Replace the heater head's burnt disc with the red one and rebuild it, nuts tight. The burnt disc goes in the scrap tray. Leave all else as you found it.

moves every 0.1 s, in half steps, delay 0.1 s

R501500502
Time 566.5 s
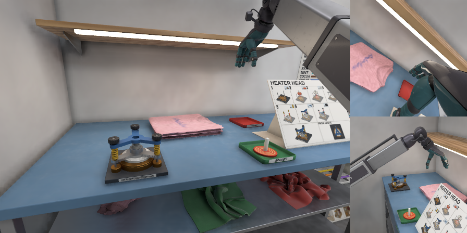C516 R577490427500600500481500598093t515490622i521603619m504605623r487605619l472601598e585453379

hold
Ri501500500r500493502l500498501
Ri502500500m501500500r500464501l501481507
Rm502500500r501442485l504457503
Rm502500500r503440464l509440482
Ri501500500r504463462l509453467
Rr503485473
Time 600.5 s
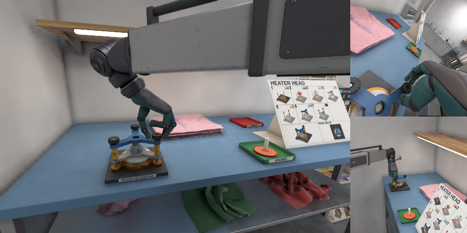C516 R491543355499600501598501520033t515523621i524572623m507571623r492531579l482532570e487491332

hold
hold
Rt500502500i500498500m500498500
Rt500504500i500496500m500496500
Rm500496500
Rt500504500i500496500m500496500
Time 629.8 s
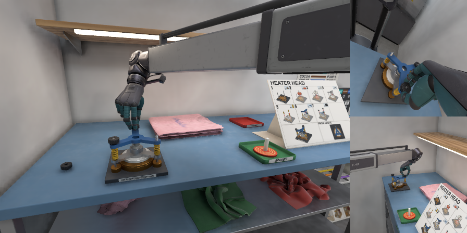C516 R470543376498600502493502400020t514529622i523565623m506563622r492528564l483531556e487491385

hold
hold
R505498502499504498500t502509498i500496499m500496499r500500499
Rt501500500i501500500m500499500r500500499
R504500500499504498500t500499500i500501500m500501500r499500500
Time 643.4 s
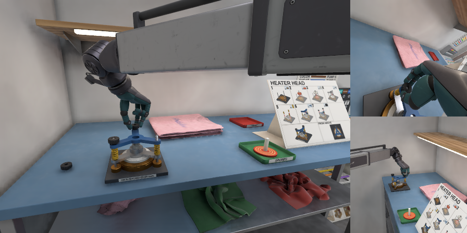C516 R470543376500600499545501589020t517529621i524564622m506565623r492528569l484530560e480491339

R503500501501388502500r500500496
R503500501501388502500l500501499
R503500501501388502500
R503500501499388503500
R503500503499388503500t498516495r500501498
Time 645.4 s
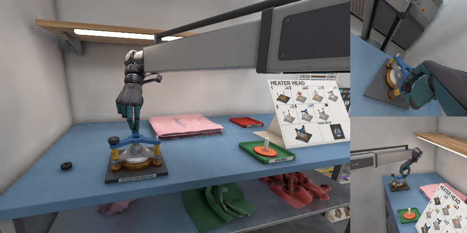C516 R471543376498600502503502400020t515530621i524564622m507566623r492529564l483531557e485491385

R501500502499504498500t500504499i500499500m500497499
Rt500499500i500501500m500501500r499500500l499500500
Rr499500500l499500500
Rt500499500i500501500m500501500r500500499l501500500
R500500500500508500500i500501500m500501500r501500500l501500500
R500498500497546499500t499497500i500503500m500503500
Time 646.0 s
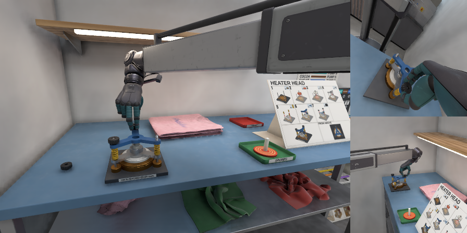C516 R470543376499600501501501400024t515528622i524565622m506568623r491529564l482531556e485491386

R501496502497586499500t499496500i500504500m500503500
R503496501497608499500
R502496499498612501500t500498500r499500503l500501504
R503498501499612503500i500501500r499499506l500500506
R503498501501612502500i500501500r499501509l500500509
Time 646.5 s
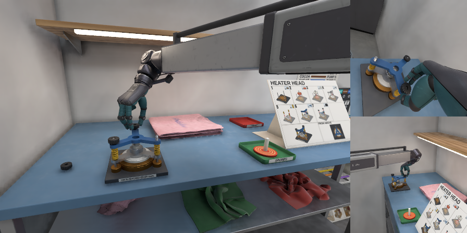C516 R470543376501600500433501426031t514524622i524570623m506571623r492529565l482531557e502491381

R503498501503612501500l500500505
R502498499503612501500i499501500l500501507
R500500500503612501500r500501503l500501506
R501500502503612501500r500501503
R501498502503612501500r500501502
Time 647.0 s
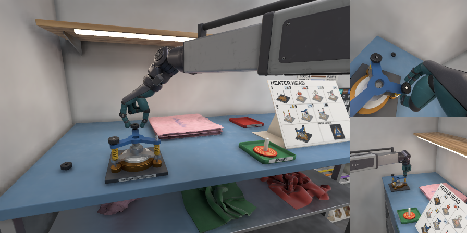C516 R470543376501600499402502521032t515524622i524571623m506571623r491530575l482532568e515491357

R501498502503612501500r500501501
R501498502504612500500
R501498502504612499500
R500498504504612499500
R500498504502612499500
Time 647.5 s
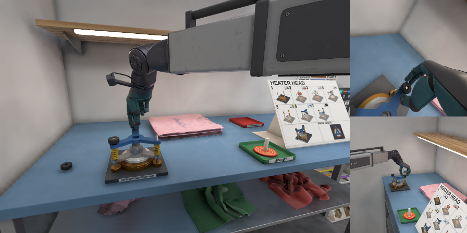C516 R470543376500600498468502595032t515524622i523571623m506571623r491531578l482532570e503490337

R501498504501612497500
R503498503501612497500
R501498504501612497500
R501498504499612496500
R501500504497612497500
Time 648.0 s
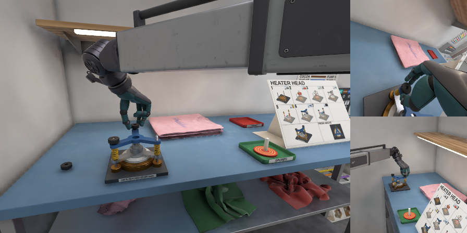C516 R470543376498600500566501576032t515524622i523571623m506571623r491531578l482532570e477491340

R503502503499604496500
R503502503499566496500
hold
hold
hold
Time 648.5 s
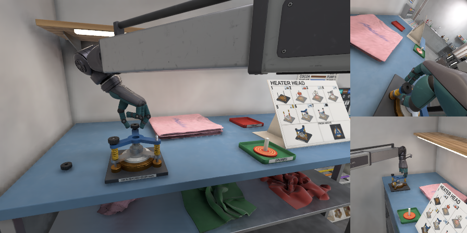C516 R470543376500600500599500515032t515524622i523571623m506571623r491531578l482532570e465491355

Rt500503500i500499500m500496500
Rt500505500i500496500m500494500
Ri500493500
Rt500504500i500498500m500496500
Rt500499500i500497501m500499500
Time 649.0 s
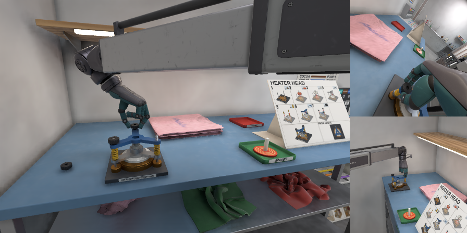C516 R470543376500600500599500515024t515527622i523566623m506566623r491531578l482532570e464491355

Rt501503499i500501500m500497499
Rt501511497i500497499m500494498r500499497l501500498
Rt502518494i499494498m499491496r500499496l501499496
R501498502500476500500t502518494i499493498m499490496r500499496l502499496
R501498502501432502500t501518494i499493498m499489496r500499496l502499496
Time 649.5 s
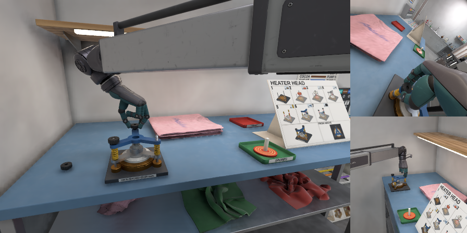C516 R470543376500600500599500517020t515529621i523564622m506565623r491530576l482531567e464491355

R503498501501400502500r500499496l501500496
R503498501500390500500t500515495i500495499m500490497r500499496l501499496
R501498502500388500500t500517494i500495499m500490496r500499496l501499496
R501498502503388501500t500518494r500499496l501500496
R503500501503388501500r500499496
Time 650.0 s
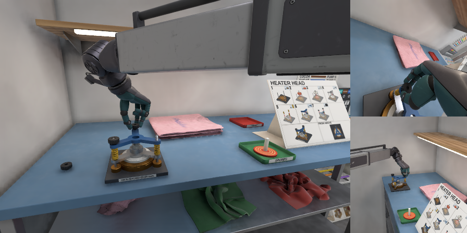C516 R470543376501600499545501589020t516529622i524563622m506564623r492529570l484530560e479491339

R503500501501388502500r500499496
R503500501499388503500t499518494i499495499r500500496l500500498
R503500501499388503500
R503500501500388504500
R503500503500388504500t499517494r500500497
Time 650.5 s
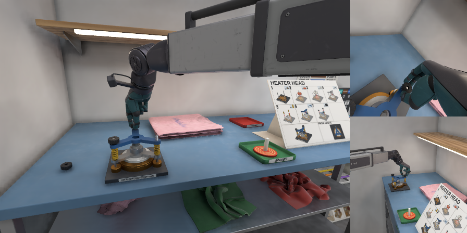C516 R470543376502600499445502583020t516530622i524564622m506565623r492528566l484531557e505491339

R503500503499390503500
R503500503499388503500
R503500503499388503500
R501498504497388503500
R501498504496386501500
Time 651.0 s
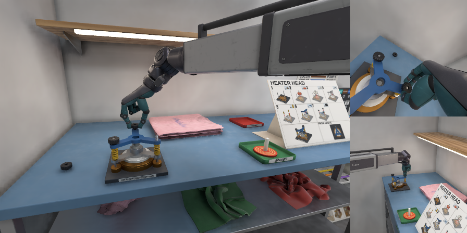C516 R470543375501600501400501495020t516530622i524564623m506565623r492528565l484531556e515491359

R501500504496386501500
R501500504497388499500
R501498504497388499500t498517494m500489496r500501498
R501498504497388499500
R501498504500388500500
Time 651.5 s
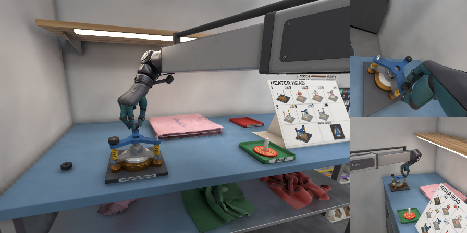C516 R470543376499600501454501411020t516530622i524564623m506565623r492528564l484531556e500491382

R501498502500412500500
R501498502500456500500
hold
hold
Rt498511496i499497499m500491496
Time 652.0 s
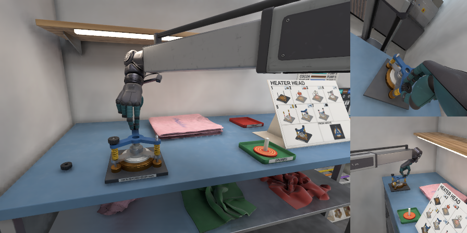C516 R471543376498600501503501400020t515530622i524564623m506565623r492529564l483531556e485491385

hold
R500498500m500491497
hold
Rt498512496
Rt498514495i500496499m500490496
Rt498516495i499495499m500489496
Rt499517494i499494499
R500498500500502500500t499509497i499497499m499494498r500500499
Rt500499500i500501500m499500500r500500501l501500500
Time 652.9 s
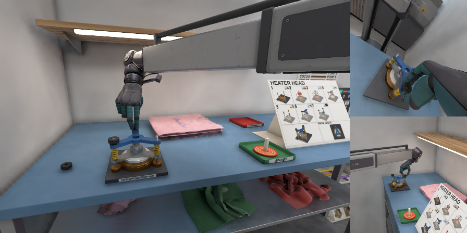C516 R470543376498600501503501400020t515529622i523564622m507565623r492529564l483531556e485491385

R500498500500502500500m500501500r499500500l499500500
Ri500501500r500500499l499500500
Rt499500500i500501500m500501500r500500499l500500501
Rt499499500i500502500m500502500l501500500
R501498502497526499500t499497500i500504500m500504500
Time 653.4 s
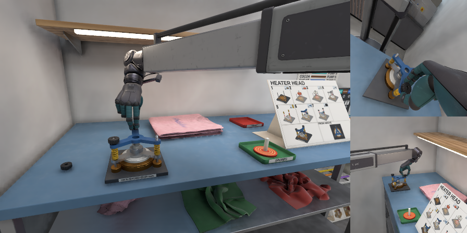C516 R470543376498600501502501400024t515527622i524566622m507567623r492529564l483530556e485491385

R501496502497570497500t499496499i500503500
R503496501497600499500t500498499i500501500r500500501l500500501
R504498500498610501500t500499500i500501501m500502500r499501507l500499505
R503498501499612503500r499501506l500500508
R503498501501612502500i500502500l500500508
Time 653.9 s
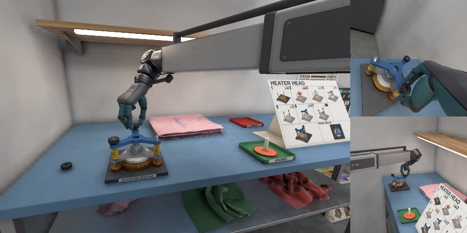C516 R470543376501600500433500426032t515523621i524569623m507571623r492529568l483530559e500491382

R502500499501612502500r500501503l499502508
R502500499501612502500r500501503
R501498502503612501500i500501500r500501503l500502505
R501498504503612501500r500501503
R501498502503612501500r500501503l500501502
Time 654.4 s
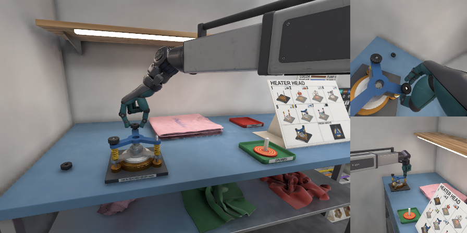C516 R470543376501600499402501520033t515523622i524571623m507572623r492531575l482532568e515490359

R501498502503612501500l500501502
R501498502503612501500
R501498502504612499500
R501498502503612497500
R500498504504612499500
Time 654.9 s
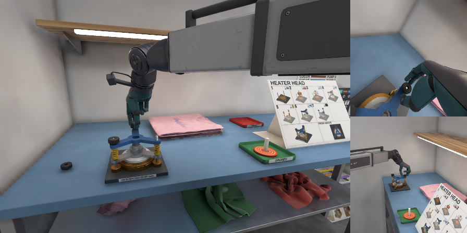C516 R470543376500600498468502595033t515523622i524571623m507572623r492532578l482533570e505490338

R502498506502614499500
R501498504501612497500
R501500504500612496500
R501500504499612498500
R501500504499612498500
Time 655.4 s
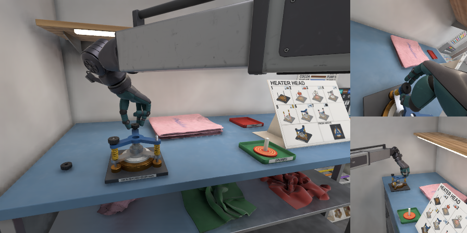C516 R470543376499600500566501576033t515523622i524571623m507572623r492532578l482533570e479490339

R503500503499612496500
R503502503499588496500
R501500504497542497500
R503498503497512499500
hold
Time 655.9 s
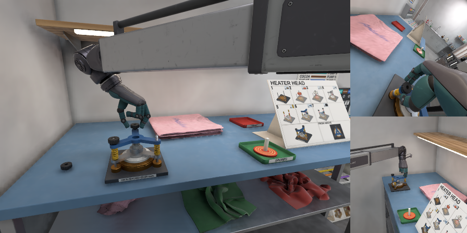C516 R470543376500600500599500515033t515523622i524571623m507572623r492532578l482533570e464491355

hold
R501500502t500503500i500498500m499495499
Rt500505500i500496500m499493499
Ri500496500
Rt500504500i500496500m500496500
Rt500499500i500496500m500501500
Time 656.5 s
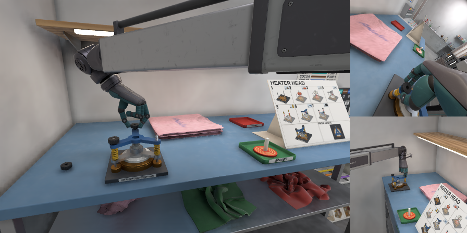C516 R470543376500600500599500514025t515527622i524568623m506566623r492532578l482533570e464491355

Rt501505498i500498499m500498499r500499499
Rt501513496i499496499m500494498r500499496l501499497
Rt502516495i499495498m500492497l502499496
R503500501500474500500t501511497i499496499m500495498r500499496
R503500501500430500500m500494498r500499496l502500496
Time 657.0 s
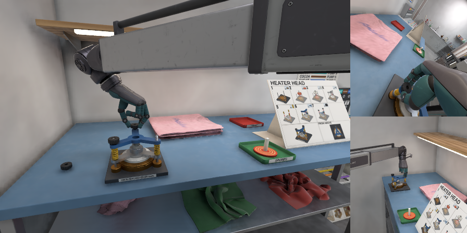C516 R470543376500600500599500514021t515529621i523565622m506565622r492531575l482532567e464491355

R501498502501400502500t500511497r500499496l501500496
R501498502501390502500t500513496i500495499m500494498r500499496l501499496
R501500502503388501500t500515495i500494499m500492497r500499496l501499496
R501500502503388501500t501517495i500493499r500499496l501500496
R501500502501386502500i499494499r500499496
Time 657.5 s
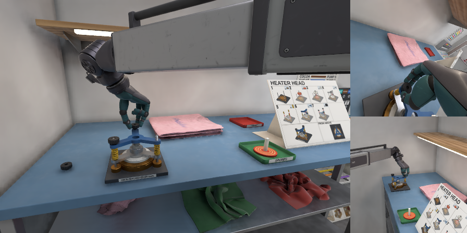C516 R470543376500600499554501584021t515529621i523564622m506565622r492529570l483531561e480491339

R501500502501386502500r500499496l500500498
R503500501501388502500r500500496l500500498
R503500501501388502500
R503500501501388504500
R503500501500388504500
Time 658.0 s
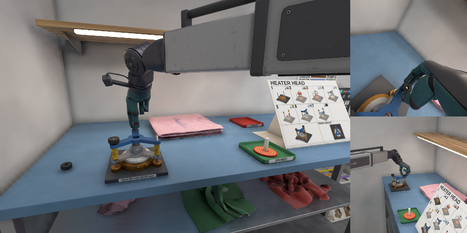C516 R470543376502600499454502589020t515529622i523564623m506565622r492529565l483531557e505490338

R501500502499388503500
R501500504499388503500
R501500502499388503500
R501500502497386503500
R501500502496386501500
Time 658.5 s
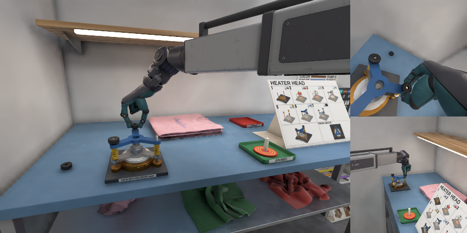C516 R470543375501600501400501506020t515529622i523564623m506565622r492529564l483531556e515490359

R501500502496388501500
R501500502496388501500
R501500502498386501500
R501500502500386500500
R501500502500388500500
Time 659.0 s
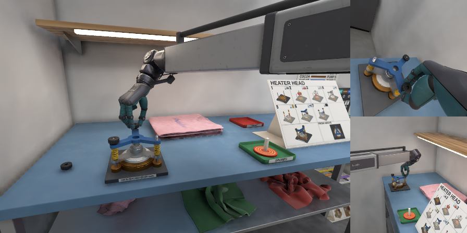C516 R470543376499600501445501416020t515529622i523564623m506565622r492529564l483531556e500491382

R501498502500414500500
R500498500500458500500
R502500499499488498500
Rt499513495i500495499m500493498r499500498
Rt499512496i500496499m500494498
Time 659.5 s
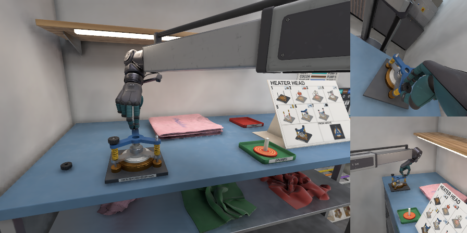C516 R470543376498600502503502400020t516529622i523564623m506565622r492529564l483531556e485490385

Rt500506498i500498499m500497499r500500499
R500500500500502500500t501500500i499500500m499500500r500500501
R500500500500504500500i499501500m500501500
Rt501500500
Rt500500499i500501500m500501500
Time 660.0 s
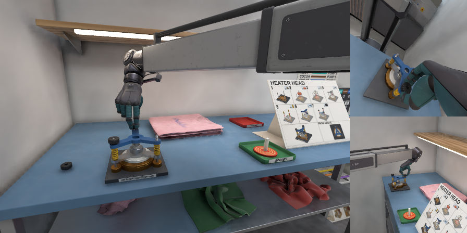C516 R470543376499600501501501400023t516527622i523565623m506566623r492529565l483531556e485490385

Rt500499500i500502500m500502500
R503498501497524499500t500497500i500504500m500504500
R503496501497568499500i500503500m500503500
R503496501497600499500l500500501
R503496501498610501500i500501500m500501500r500500504l500500502
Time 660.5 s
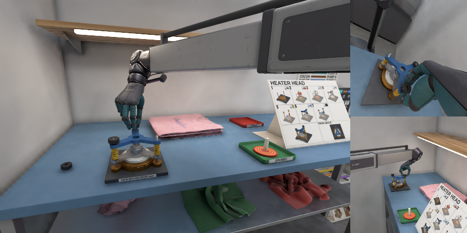C516 R470543376500600501469501405030t516524622i523569622m506570623r492529565l483531556e490491385

R501498502499612503500t499499500i500502500m500501500r499502509l500500508
R501498502501612502500l500500508
R502498499501612502500t499500500m500501500r499502508l499501510
R502498499501612502500r500501503l500500505
R503500501503612501500r500501503l500501504
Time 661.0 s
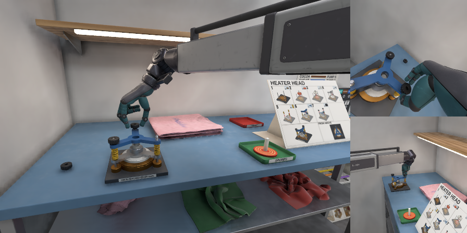C516 R470542375501600499402501479033t515523622i523571623m506571623r491531576l482531567e511490370

R501500502503612501500l500501502
R501498502503612501500l500501502
R501496502503612501500l500501502
R501498502504612500500
R499498503504612499500
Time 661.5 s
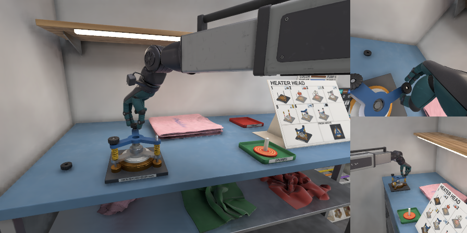C516 R470543376500600498432502574033t515524622i523571623m506572623r491532578l482532570e512490345

R500498504502612499500
R500496504504612499500
R501498504503612497500
R501498504501612497500
R501498504499612498500
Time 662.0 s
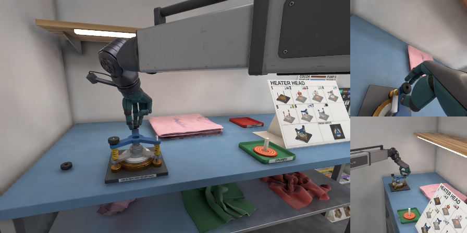C516 R470543376499600499529501596033t515524622i523571623m506572623r491532578l482532570e490490335

R501498504499612498500
R501500504499612496500
R501502504499612496500
R501500504499586496500
R501498504497542497500
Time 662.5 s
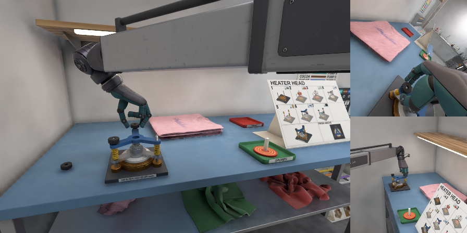C516 R470543376499600501597501525033t515524622i523571623m506572623r491532578l482532570e467491350

R503498503497512499500
hold
hold
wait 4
Rt500503500m500497500
Rt500505500i501498500m500496500
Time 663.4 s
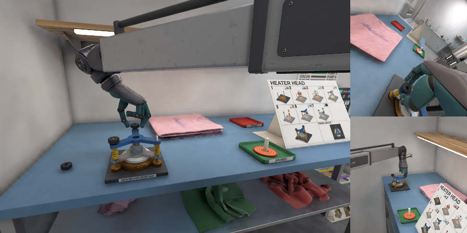C516 R470543376500600500599500515032t515524622i523571623m506571623r491532578l482532570e464491355

Rm500496500
Rt500504500m500496500
Rt500499500i500498500m500496500
Rm500496500
Ri500498501m500501500
Ri500498501m500501500
